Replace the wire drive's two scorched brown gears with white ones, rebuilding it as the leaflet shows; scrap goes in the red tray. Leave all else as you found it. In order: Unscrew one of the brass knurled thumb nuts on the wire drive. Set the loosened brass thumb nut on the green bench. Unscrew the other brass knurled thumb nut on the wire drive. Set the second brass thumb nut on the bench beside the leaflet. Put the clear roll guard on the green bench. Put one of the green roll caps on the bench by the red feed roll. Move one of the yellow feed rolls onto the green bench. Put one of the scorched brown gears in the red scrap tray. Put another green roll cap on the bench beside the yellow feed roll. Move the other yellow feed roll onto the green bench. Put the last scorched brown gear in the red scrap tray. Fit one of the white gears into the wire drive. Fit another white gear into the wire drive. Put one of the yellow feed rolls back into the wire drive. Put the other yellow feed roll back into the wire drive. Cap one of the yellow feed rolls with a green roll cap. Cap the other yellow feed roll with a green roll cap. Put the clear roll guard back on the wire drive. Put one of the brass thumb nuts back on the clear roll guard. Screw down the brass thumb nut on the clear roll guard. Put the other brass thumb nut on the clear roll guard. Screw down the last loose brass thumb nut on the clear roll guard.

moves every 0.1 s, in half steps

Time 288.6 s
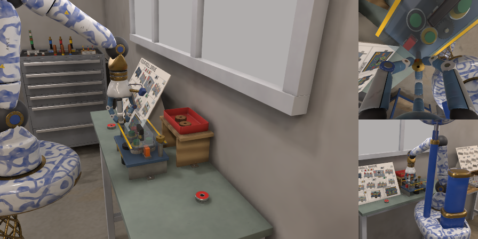C521 R447593480500600500420500440021t500482647i516508646m484511646e384490446

Rt500499500i501500500m499500500
Rt500498500i501501500m498500500
R500502500i501502500m498500500
Rt500497500i502502500m498501500
Rt500493500i505504500m494503500
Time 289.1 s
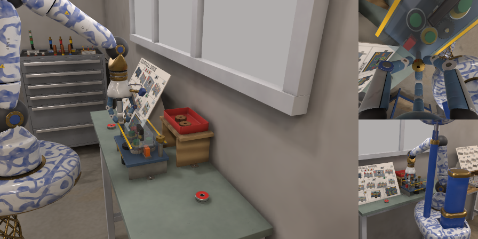C521 R447593480500600500420500440027t500479647i519510647m482512647e384490446

Rm495502500
Ri503503500
R499496498
R499484498
R500468500500496500500t500498499i502501500m498501500
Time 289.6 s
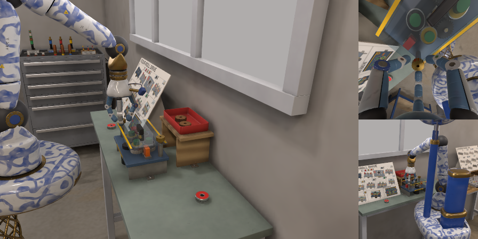C521 R446592480500600500420500440038t500473647i523513647m477514647e384489445

R500452500500482500500t500493499i507504500m493503500
R497440499500466500500t500488500i511507500m488506500
R495426496500446500500t500484500i514508500m485508500
R489420495498430501500m489506500
R484422494498424501500i506504500
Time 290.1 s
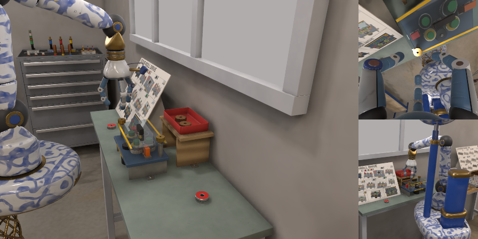C521 R445574480500600500450500413070t500456647i537521647m463521647e378489438

R480426492498424501500t500498500
R479434490498428501500
R479444490500434500500
R483460492500450500500
R488476493498468501500
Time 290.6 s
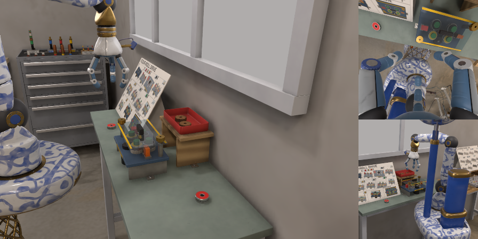C521 R440557477501600501511501401075t500454647i539523647m461522647e372489431

R496488498498484501500
hold
hold
hold
hold
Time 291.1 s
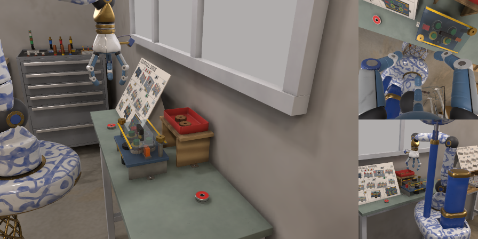C521 R439556477500600500518500402075t500454647i539523647m461522647e372489430

hold
hold
hold
hold
hold
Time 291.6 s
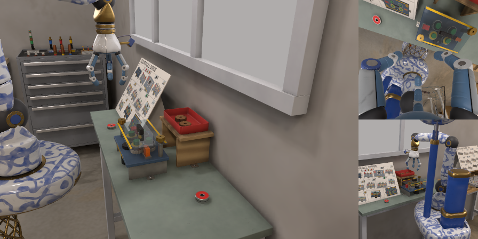C521 R439556477500600500518500402075t500454647i539523647m461522647e372489430

done
